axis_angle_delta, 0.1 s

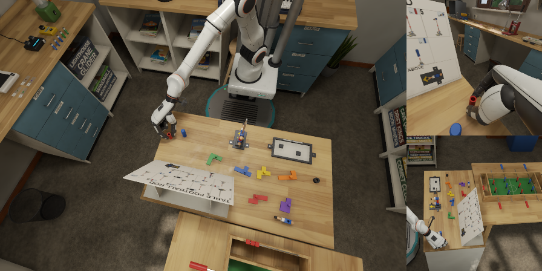R 605 -354 45, 37 24 -90, 59 -81 3, 3, tips 21 48 176, 23 82 178, 9 62 94, -14 57 83, -30 58 75. Base. Camera 947 -27 958, -38 -15 -91, -23 97 -6

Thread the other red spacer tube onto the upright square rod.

position: 0.0 1.6 3.7; rotation: -0.08 -0.43 0.90 3.3; gripper: 0.0; thumb: 0.1 1.4 -0.4; index: 0.2 -1.5 -0.5; middle: 0.0 0.0 -0.4; ring: -0.1 0.1 -0.3; little: 0.0 0.1 -0.2
